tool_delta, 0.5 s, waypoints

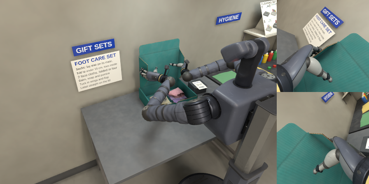R 272 719 1403, -65 4 76, 76 -1 65, 96, tips 16 -12 123, 21 107 124, 4 107 125, -13 107 122, -28 104 102. L 54 718 1302, -17 3 99, 99 1 17, 96, tips 15 12 123, 21 -101 126, 4 -106 125, -13 -107 122, -27 -101 104. Base. Camera 1809, -2 58 81, 100 3 0

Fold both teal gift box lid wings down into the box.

R499507492508497500499t499500500i500498500m500498500r500500500l499502499 L499491492484497500500t500500500i500507501m500500500r500500500l499497498 B500500500
